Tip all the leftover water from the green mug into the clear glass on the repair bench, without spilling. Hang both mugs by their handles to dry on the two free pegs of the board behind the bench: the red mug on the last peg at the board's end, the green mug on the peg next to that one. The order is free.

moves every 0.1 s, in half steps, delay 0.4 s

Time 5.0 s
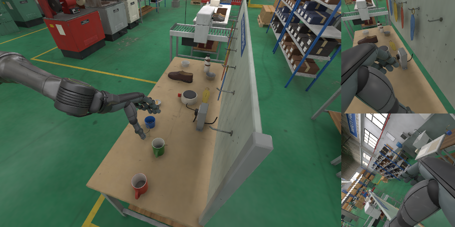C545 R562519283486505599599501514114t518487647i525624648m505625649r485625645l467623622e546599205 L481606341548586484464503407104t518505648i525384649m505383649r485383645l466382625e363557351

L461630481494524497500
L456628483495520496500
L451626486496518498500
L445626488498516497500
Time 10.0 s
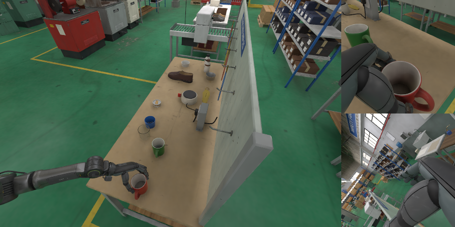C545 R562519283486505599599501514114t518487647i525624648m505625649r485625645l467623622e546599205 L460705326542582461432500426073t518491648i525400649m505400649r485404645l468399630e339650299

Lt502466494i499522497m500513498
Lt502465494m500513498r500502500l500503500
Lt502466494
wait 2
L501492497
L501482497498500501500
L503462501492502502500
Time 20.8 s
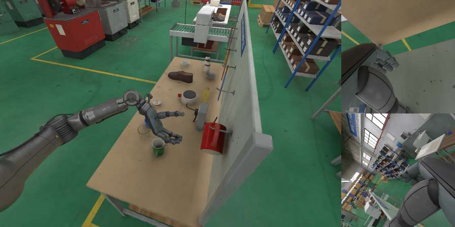C545 R562519283486505599599501514114t518487647i525624648m505625649r485625645l467623622e546599205 L509634363598497481505409542104t518505648i525384649m504384649r485383644l467386627e381623348

L452546504467464514500
L454544503466464513500
L455546505467464512500
L456546504466464510500
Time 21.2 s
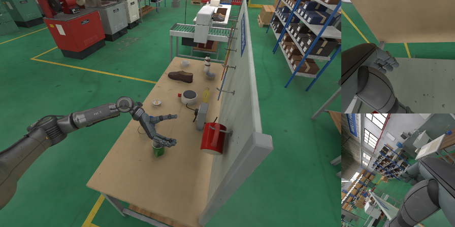C545 R562519283486505599599501514114t518487647i525624648m505625649r485625645l467623622e546599205 L502642365600503501502418558104t518505648i525384649m504384649r485383644l467386627e371622345

L456546504466464510500
L456546504465464511500
L456544504464464509500
L459544505463464507500
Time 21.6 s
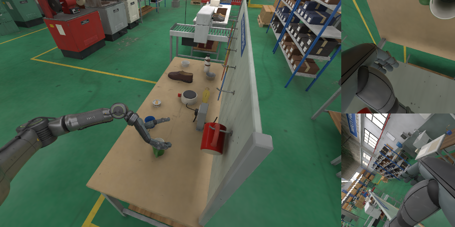C545 R562519283486505599599501514114t518487647i525624648m505625649r485625645l467623622e546599205 L495650367597512520494430572104t518505648i525384649m504384649r485383644l467386627e363622343

L461544504465464506500
L464542505465466506500
L465540504465466506500
L468540504464466505500
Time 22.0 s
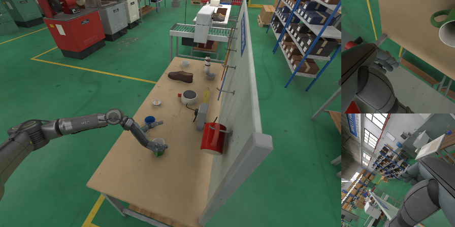C545 R562519283486505599599501514114t518487647i525624648m505625649r485625645l467623622e546599204 L488658369591522535482445582104t518505648i525384649m504384649r485383644l467386627e358622340

L468540504464466505500
L471538505463466503500
L472536504463466503500
L477534504462466501500
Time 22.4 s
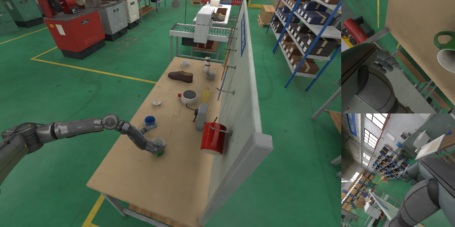C545 R562519283486505599599501514114t518487647i525624648m505625649r485625645l467623622e546599204 L482666371582534546467461586104t518505648i525384649m504384649r485383644l467386627e354624337

L480532505462466501500
L482530505461466499500
L486528503461466499500
L489526504461468499500
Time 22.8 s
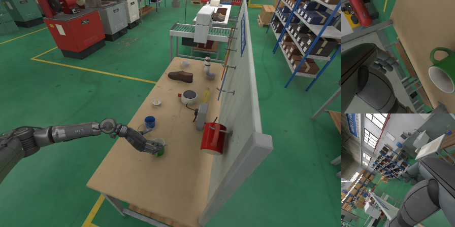C545 R562519283486505599599501514114t518487647i525624648m505625649r485625645l467623622e546599204 L477673372572545553451478585104t518505648i525384649m504384649r485383644l467386627e351626334

L493522504461468497500
L496518505464470497500
L498516504466472496500
L499512503473478497500
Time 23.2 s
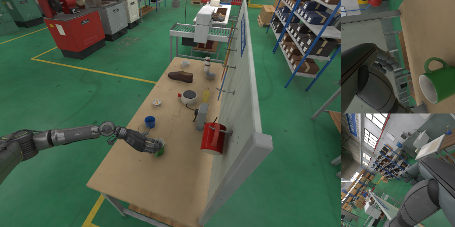C545 R562519283486505599599501514114t518487647i525624648m505625649r485625645l467623622e546599204 L474679373562557554436497577104t518505648i525384649m504384649r485383644l467386627e351629332

L500506500480484497500
L500502500
hold
hold
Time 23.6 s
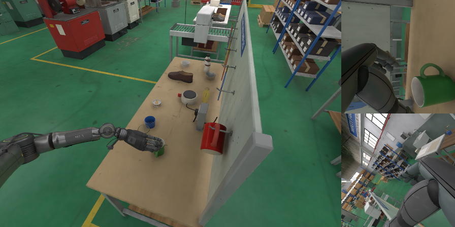C545 R562519283486505599599501514114t518487647i525624648m505625649r485625645l467623622e546599204 L473683374554568550424513563104t518505648i525384649m504384649r485383644l467386627e351632330

hold
L503506501
L506520503
L515544510500498500500
